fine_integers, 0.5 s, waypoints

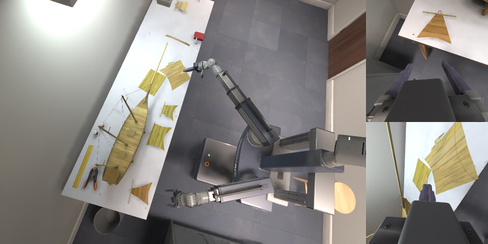R 699 -549 903, 77 12 -63, -62 -12 -78, 0. L 544 400 851, 48 22 -85, 42 -91 0, 80. Camera 616 235 2077, -2 -30 -96, -96 -28 10
69948,-54877,90294,-18181,15116,-7434,0,54444,40023,85089,-28418,-6321,-8178,8000

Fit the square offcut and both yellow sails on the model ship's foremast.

74206,-35824,87880,-19007,16473,-6829,0,54439,40035,85102,-28424,-6324,-8180,8000
